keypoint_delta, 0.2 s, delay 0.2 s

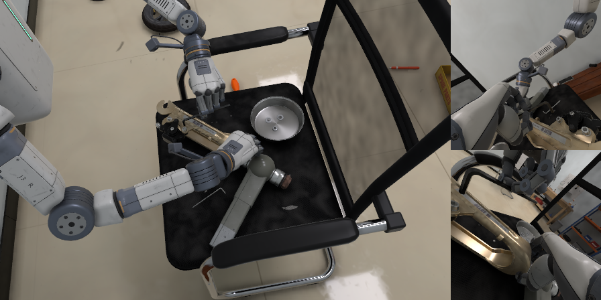R -15 825 450, 16 97 20, 55 -26 80, 35, tips 15 21 124, 20 73 125, 3 68 126, -12 64 121, -27 68 109. L -102 723 503, 1 89 -46, -31 44 84, 0, tips 18 -37 106, 19 -52 108, 6 -45 64, -10 -42 58, -22 -41 52. Camera 1312, -6 87 49, 100 7 0

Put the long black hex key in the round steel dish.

R498506501506496513490504489t503510498i500494499m500497499r500498499l500500500 L503492505501502502506498495t500497498i501504498m500500500r500500500l501500500
